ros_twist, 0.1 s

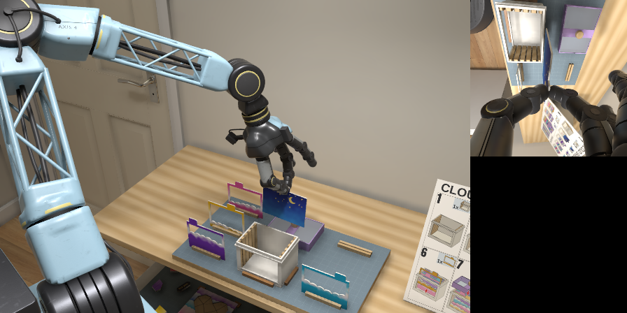R 599 101 1062, 21 -26 -94, 94 33 12, 0, tips 0 -11 175, 30 95 176, 0 8 177, -30 95 176. Base. Camera -124 -613 1767, 54 66 -53, 76 -65 -4

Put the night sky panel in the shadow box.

twist: {linear: {x: -0.033, y: 0.017, z: -0.075}, angular: {x: 0.00, y: 0.00, z: 0.00}}
gripper: {position: 0.000}
thumb: {thumb_x: 0.000, thumb_y: 0.000, thumb_z: 0.000}
index: {index_x: 0.000, index_y: 0.000, index_z: 0.000}
middle: {middle_x: 0.000, middle_y: 0.000, middle_z: 0.000}
ring: {ring_x: 0.000, ring_y: 0.000, ring_z: 0.000}
cmd_vel: {linear: {x: 0.000, y: 0.000}, angular: {z: 0.00}}
